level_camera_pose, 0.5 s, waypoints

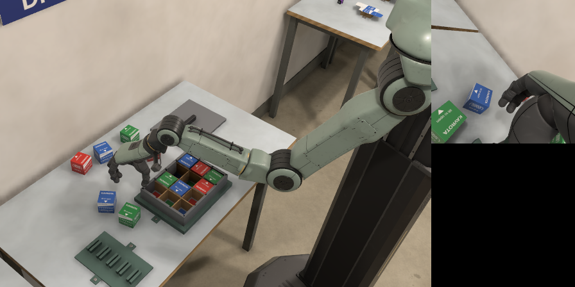R -170 1089 963, 1 100 2, -97 0 23, 68, tips 19 12 149, 31 99 150, 8 99 150, -13 49 79. Base. Camera 1189, 6 69 73, 100 -9 0
R457772491501600502403500523068t500500500i500500500m500500500r500500500 B500500500

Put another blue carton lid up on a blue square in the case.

R439778482500600500400500499068t500499500
